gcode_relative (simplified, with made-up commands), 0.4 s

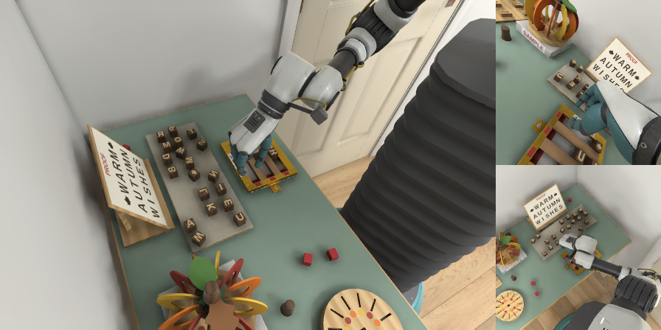R 364 -343 66, 0 6 -100, 99 -16 -1, 14, tips 15 27 124, 15 68 126, 6 43 71, -10 41 62, -21 38 57. Base. Camera 707 -90 597, -50 -38 -78, -68 73 8

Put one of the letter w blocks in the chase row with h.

G91 G1 X99.6 Y13.3 Z0.4 A3.2 B-0.6 C10.3 S13.8
M100 (middle) 0.1 0.2 3.0
M100 (ring) 0.1 0.1 3.1
M100 (little) -0.3 -0.4 1.7
